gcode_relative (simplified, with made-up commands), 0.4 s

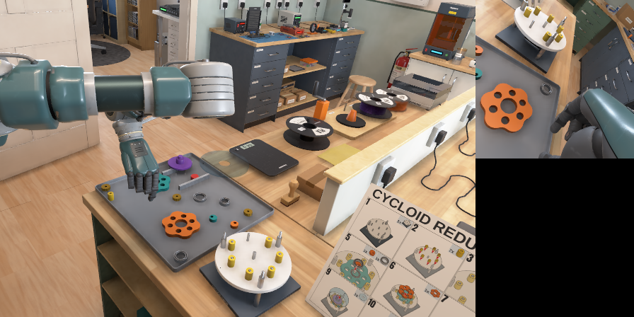R 353 -142 103, 0 -1 -100, -17 -98 1, 15, tips 15 26 125, 15 68 125, 6 43 74, -10 40 66, -21 39 60. Base. Camera -46 -775 659, 65 56 -51, 70 -70 12

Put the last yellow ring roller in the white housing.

G91 G1 X-18.2 Y87.5 Z-18.9 A0.3 B-0.1 C3.3 S15.4
